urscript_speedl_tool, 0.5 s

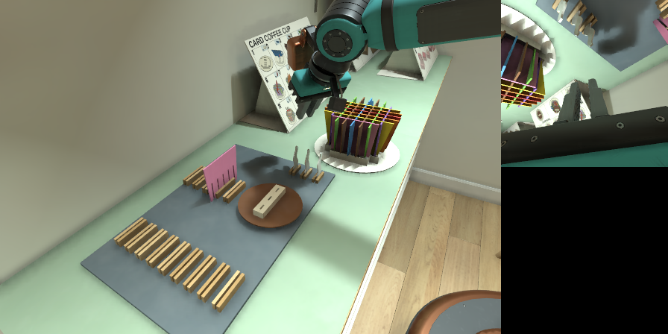R 110 297 636, -18 87 47, -93 1 -37, 14. Camera 462, -3 57 82, 100 5 0

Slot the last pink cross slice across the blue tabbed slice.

speedl(in_tool([0.005, 0.148, -0.004, 0.35, 0.00, 0.63]), a=5)
rq_move(222)
